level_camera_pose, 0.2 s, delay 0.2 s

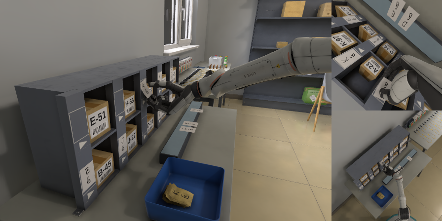R -57 230 825, -92 -23 31, -17 96 21, 32, tips 21 40 176, 34 93 178, 9 93 177, -14 57 94, -31 55 85. Base. Camera 485, 0 36 93, 100 -1 0
R486557456408477531483596521032t500500500i500500500m500500500r500500500l500500500 B500500500

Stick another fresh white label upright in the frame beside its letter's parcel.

R485558454408475529482595526031
